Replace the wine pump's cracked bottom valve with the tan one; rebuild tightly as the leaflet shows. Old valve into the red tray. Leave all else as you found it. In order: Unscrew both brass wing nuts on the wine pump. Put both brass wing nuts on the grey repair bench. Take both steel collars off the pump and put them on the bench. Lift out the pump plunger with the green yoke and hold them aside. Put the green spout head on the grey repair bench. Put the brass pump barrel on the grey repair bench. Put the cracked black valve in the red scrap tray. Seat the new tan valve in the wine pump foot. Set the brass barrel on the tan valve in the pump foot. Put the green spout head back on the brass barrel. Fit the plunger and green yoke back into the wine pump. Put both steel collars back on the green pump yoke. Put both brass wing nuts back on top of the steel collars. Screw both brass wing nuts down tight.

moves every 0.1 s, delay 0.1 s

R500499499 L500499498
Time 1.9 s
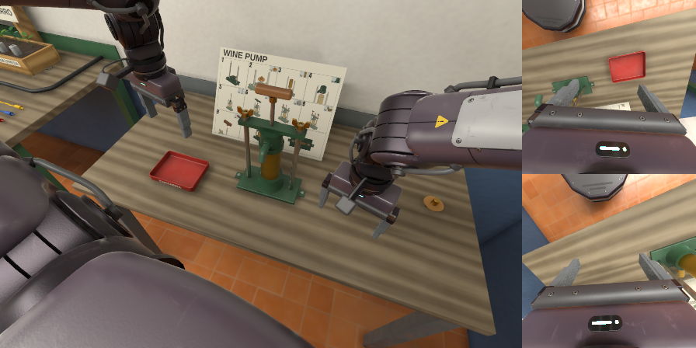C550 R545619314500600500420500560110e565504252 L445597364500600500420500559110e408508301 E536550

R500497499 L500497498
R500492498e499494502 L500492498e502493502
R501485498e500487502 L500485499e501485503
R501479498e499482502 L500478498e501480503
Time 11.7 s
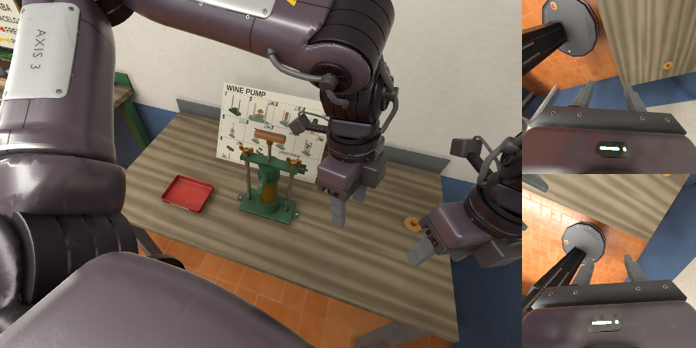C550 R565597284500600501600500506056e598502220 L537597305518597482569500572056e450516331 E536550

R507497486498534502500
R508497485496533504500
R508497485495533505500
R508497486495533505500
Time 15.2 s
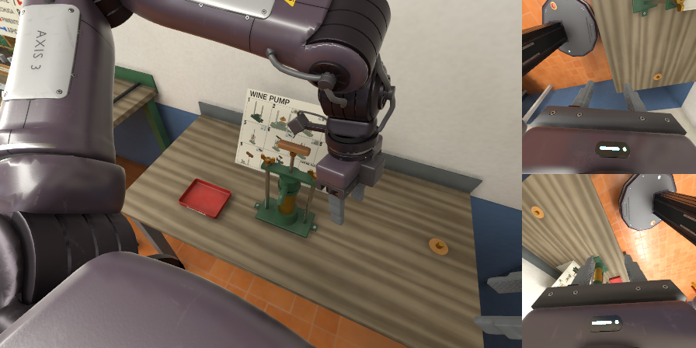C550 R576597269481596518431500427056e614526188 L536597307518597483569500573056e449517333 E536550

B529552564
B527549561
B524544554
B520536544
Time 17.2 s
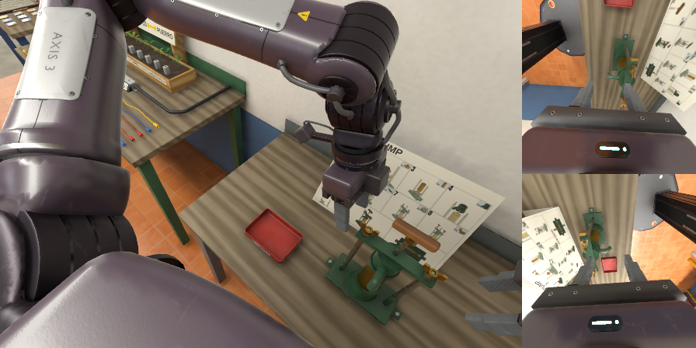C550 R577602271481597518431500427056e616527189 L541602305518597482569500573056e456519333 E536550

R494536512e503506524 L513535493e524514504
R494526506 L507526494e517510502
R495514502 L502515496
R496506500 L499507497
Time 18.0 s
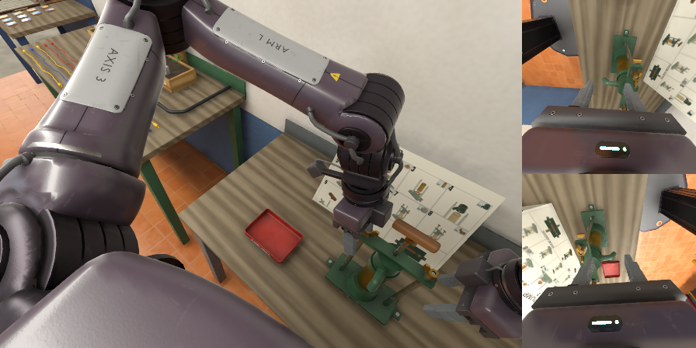C550 R574619276481597518431500427056e618530199 L547619302519597482569500573056e467526334 E536550

hold
E498500
E482500
E454500
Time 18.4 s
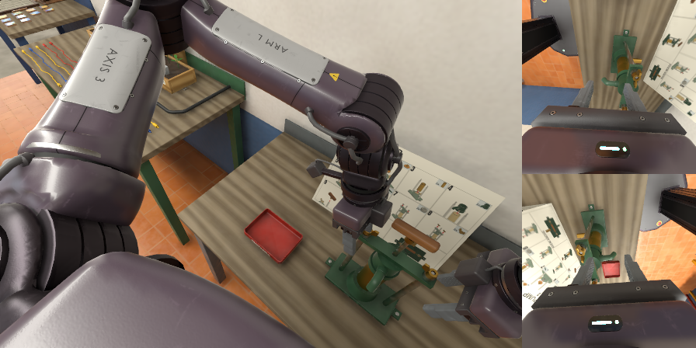C550 R574619277481597518432500427056e618530200 L547619302519597482568500573056e466526334 E536550

E420499
E392499
E377499
E379499
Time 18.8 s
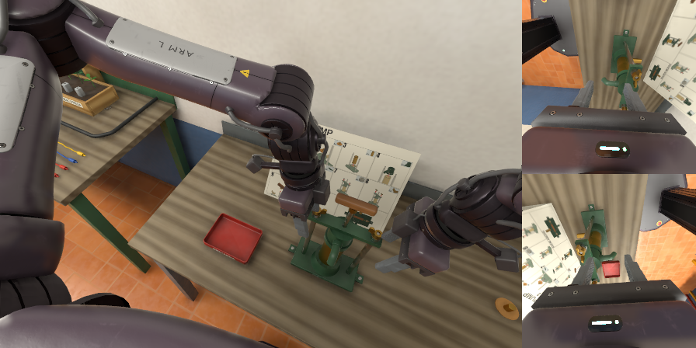C550 R558619296477597512455500411056e621530234 L524619313523597488545500589056e438526321 E520550

E396499
E428499
hold
hold
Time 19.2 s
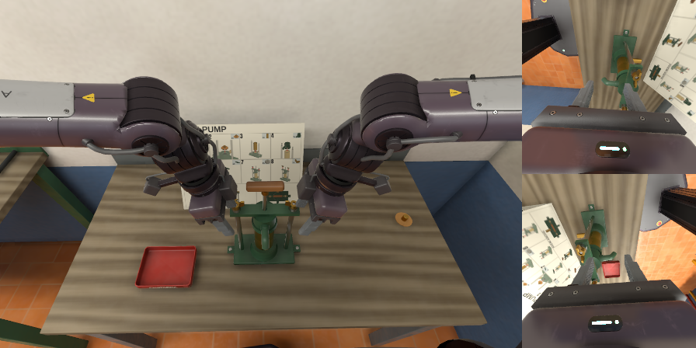C550 R520619315474597500501500400056e605530289 L483619315526597500500500600056e402526283 E493550

hold
hold
L500500499
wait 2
R498503501 L501503501
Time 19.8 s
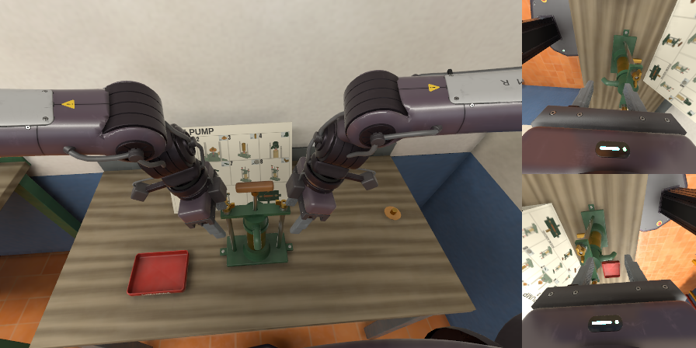C550 R515619316474597498506500400056e601530295 L478619314526597501494500600056e399526277 E490550

R496508503 L502508503500499500500
R496516504500499500500 L503516503
R496521505 L503521503500499500500
R497518502 L501519502
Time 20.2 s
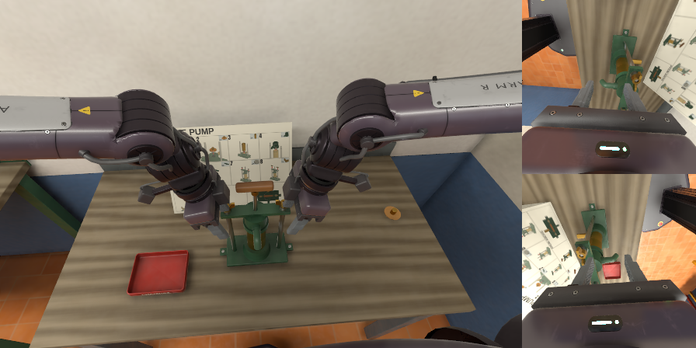C550 R514625318474597498507500400056e599531298 L479625316525597501493500600056e401528280 E490550

R501512500 L501512500
R508505501 L507504500
R514502504 L514499503
R513500507 L514498507e514498508
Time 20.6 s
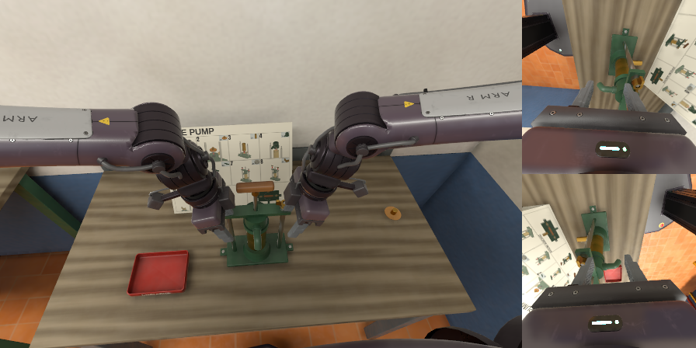C550 R516629319474597498507500400056e599534298 L482629317526597502493500600056e403531282 E490550

R510500509 L510498509
R505500509e497497501 L504498510
R500500509 L500499509
R496499512 L496500511
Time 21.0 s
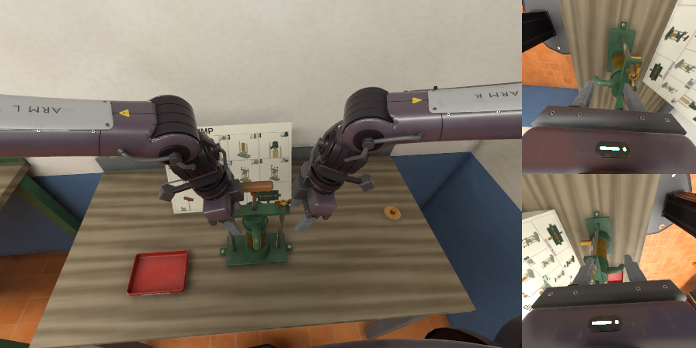C550 R519630323474596498508500400055e601534297 L485629321525597501493501600055e408531285 E490550

R492499515 L492500515
R483498513 L483501514
R476497508 L475502508
R473496497 L472502497
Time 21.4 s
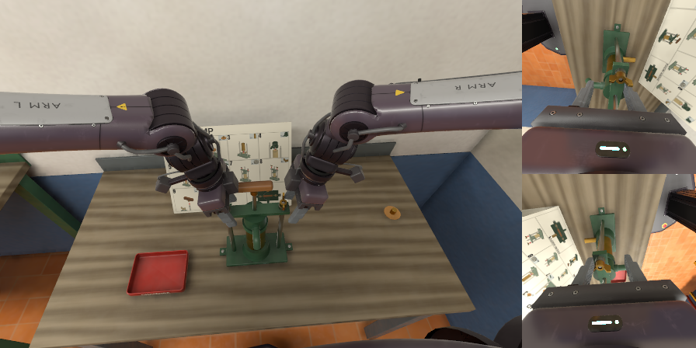C550 R515630328474597498507499400056e596534300 L481629326526597501493500600055e407531285 E490550

R476496486 L474502487
R486496479 L486500479
R499498476 L499499476e494497495
R513500479 L513498480
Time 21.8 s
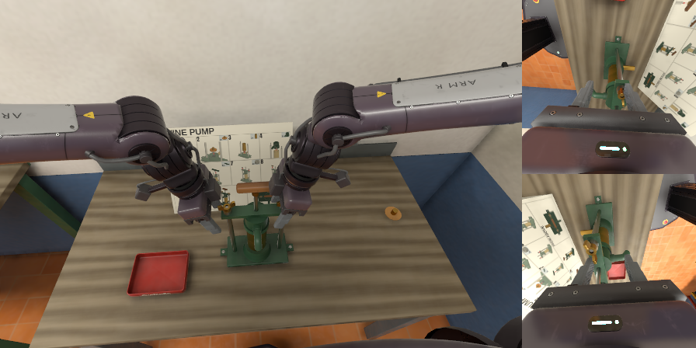C550 R508628324474597498507500400057e592533303 L474630321526597502493500600056e400531279 E490550

R523501486e517501488 L523497486
R527502498e517500487 L527497497
R525503507e513503490 L526496508
R516502517 L516497517
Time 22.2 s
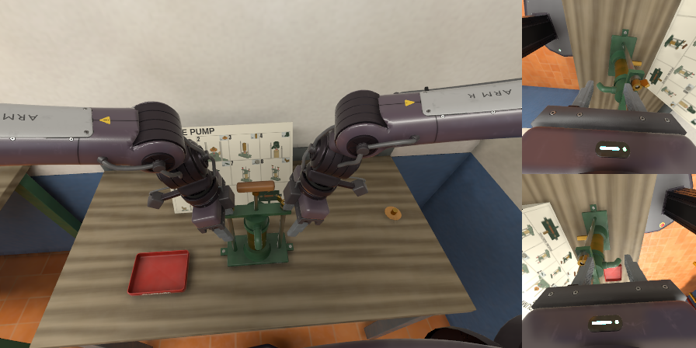C550 R515629320474596499507500400056e599533299 L481629317525597502492500600056e404531282 E490550

R504500522 L504499522
R490499519500500499500 L490500519
R479498514 L479501513
R474497503 L473502503
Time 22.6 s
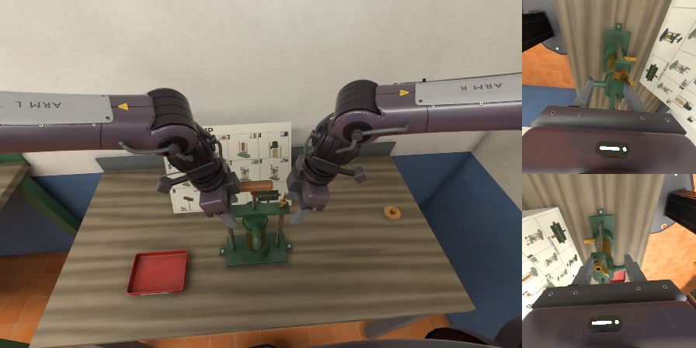C550 R516629328474597497507499400056e597534300 L482628325525597501493500600055e407531285 E490550

R473496491 L472503493e483498489
R481496482 L479503483
R493498477 L492500477
R507499478 L507498477
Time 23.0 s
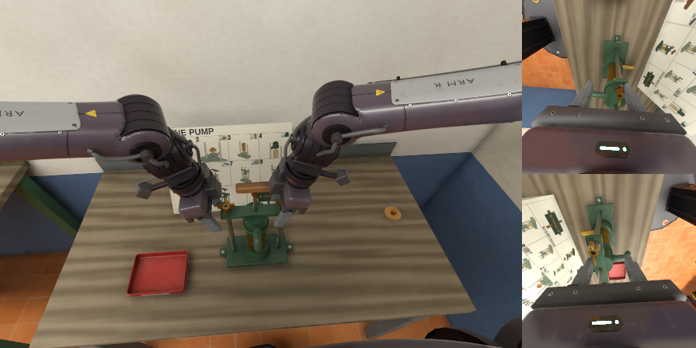C550 R508628324475597498507500400057e592533303 L474630321526596502493500600056e401531280 E490550

R518500482 L519497481
R526502492e519501487 L526497492
R527503503 L527496504
R521503514 L521497514
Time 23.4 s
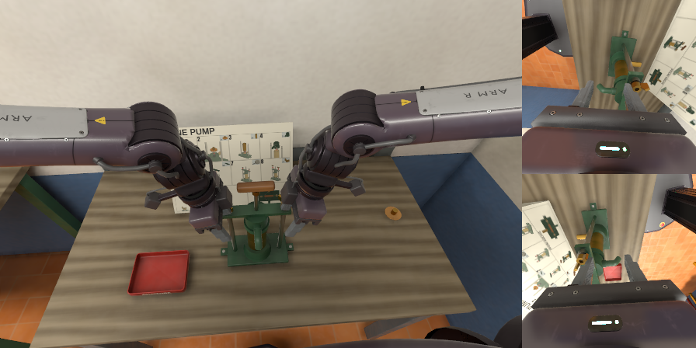C550 R515628320474597498508500400056e598534300 L481629317525597502492500600056e403531282 E490550

R510501521 L510498521
R495499520 L494500521e505499503
R483498516 L482501516e497498498
R475496507 L474502507e488500493
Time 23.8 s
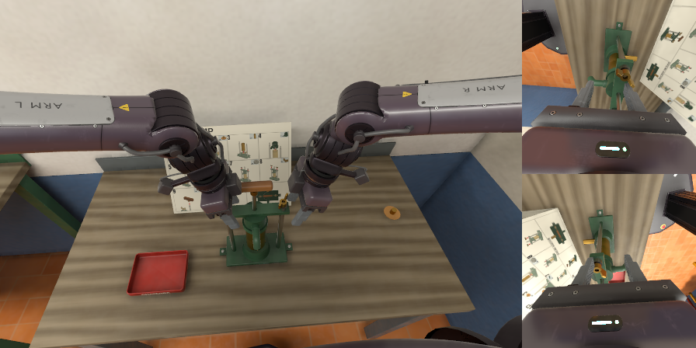C550 R517629327474597497507499400056e598534299 L482628325525597502493500600055e407531285 E490550

R473496498 L472503497e482500489
R477496486 L476503487
R486497479 L486501479
R501498477 L501499476
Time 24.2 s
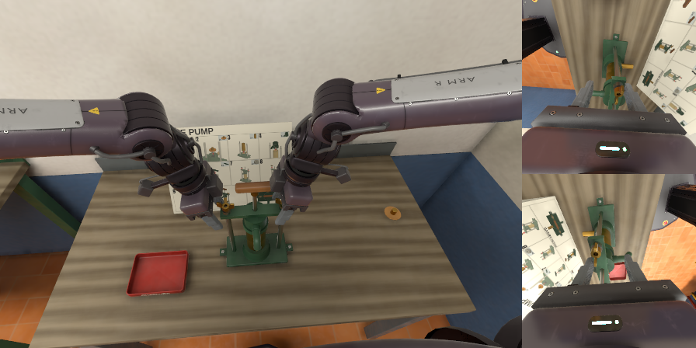C550 R508628325475597498507500400057e592533303 L474629322526597502493500600056e402530280 E490550

R514500479 L514498479
R523501487e518501488 L523497487
R527502497e518501487 L528496498
R524503509 L525496510
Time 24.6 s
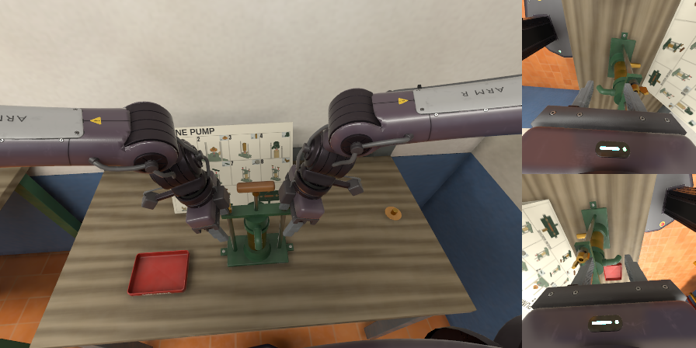C550 R513628319474597499507500400057e598533300 L478629317525597502492500600056e402530281 E490550

R516502519 L516497518
R501500522 L501499521
R488499519 L488500519
R477497509 L477502509
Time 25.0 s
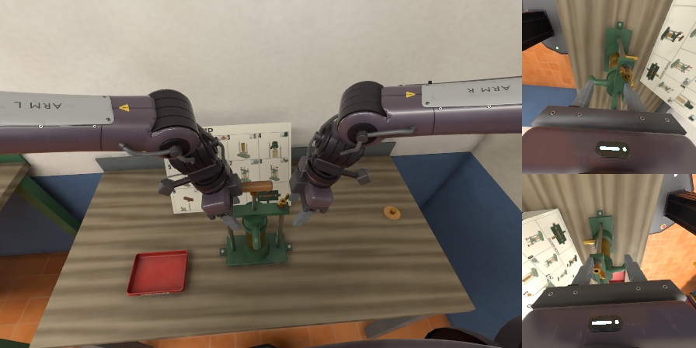C550 R517629327474596498507500400056e599534298 L483628324525597502493500600056e407531285 E490550

R473496500 L473502499e486498491
R478496493 L478501492
R486497489 L486499490
R494498491 L493500491
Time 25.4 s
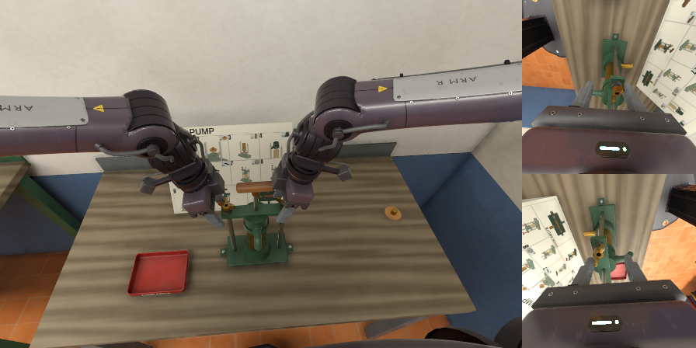C550 R509628327474597498507500400056e592533303 L475629325526597502493500600056e403530281 E490550

hold
R503501505 L503501505
R507503513e498499501 L507501513
R512505515 L511502515
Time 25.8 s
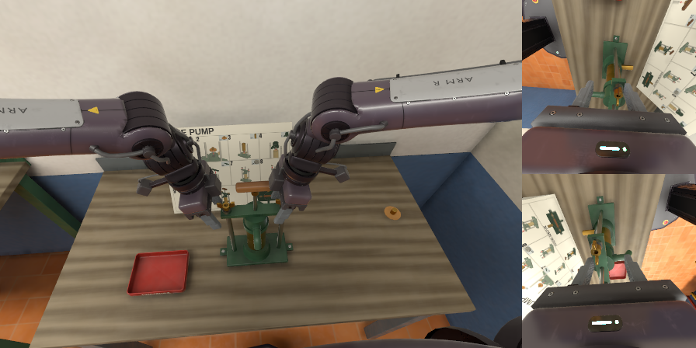C550 R508628328474597498507500400056e591533304 L474629325525597502493500600056e401530281 E490550

R515506512 L513503512
R510504505 L509502505
R503500501 L503500500
hold
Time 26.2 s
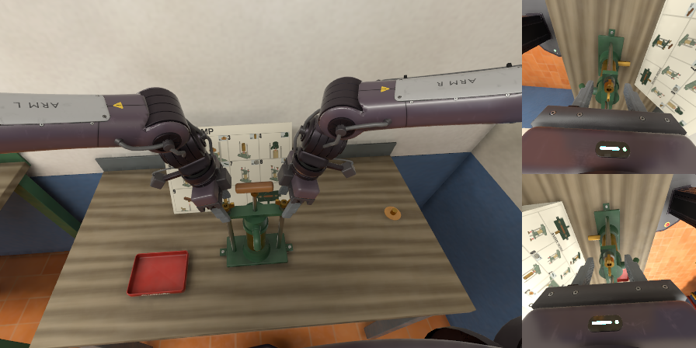C550 R513630332474597498507500400056e593534302 L478631329525597502493500600056e406532284 E490550

R499499498500500500460 L499499498500500499460
R499499499500500500460 L499499499500500500460
R500500499500500500460 L500500500500500500460
L500500499
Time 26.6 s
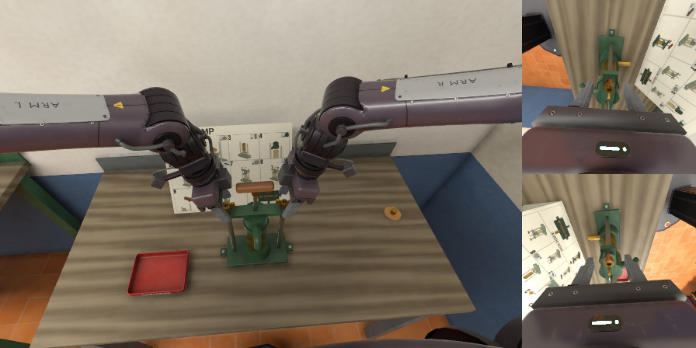C550 R513630332474597498507500400056e593534303 L478631329526597502493500600056e407532285 E490550

hold
R499499498501500500465 L499499498501500500467
hold
L499499499500500500500
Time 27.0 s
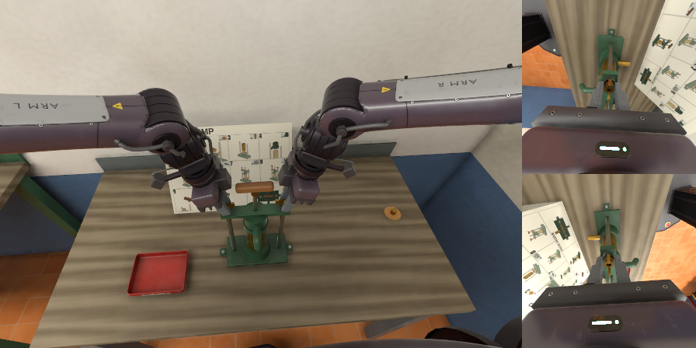C550 R513631332474597499507500400017e593534302 L478631329526597502493500600017e407532284 E490550

hold
L500499498
hold
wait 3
R500491497500500500496 L499491497
